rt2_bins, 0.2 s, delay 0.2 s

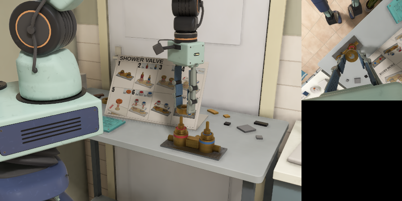R 415 -3 135, 1 0 -100, 4 100 0, 46. Base. Camera -193 -702 450, 54 78 -31, 82 -57 -1

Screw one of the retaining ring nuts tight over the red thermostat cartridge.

0 128 129 127 128 128 128 181 128 128 128
